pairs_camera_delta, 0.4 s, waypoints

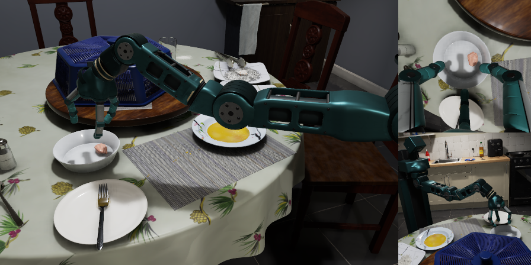R -275 -23 868, -24 79 56, 96 26 5, 74, tips 0 -52 153, 36 21 153, -36 21 153. Camera 549, 2 -85 -52

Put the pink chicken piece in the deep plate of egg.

position x=-5 y=-10 z=+11 rotation rx=+0.5 ry=+0.9 rz=+1.1 grip=-25 thumb thumb_x=+0 thumb_y=+19 thumb_z=+0 index index_x=-9 index_y=-5 index_z=+0 middle middle_x=+9 middle_y=-5 middle_z=+0
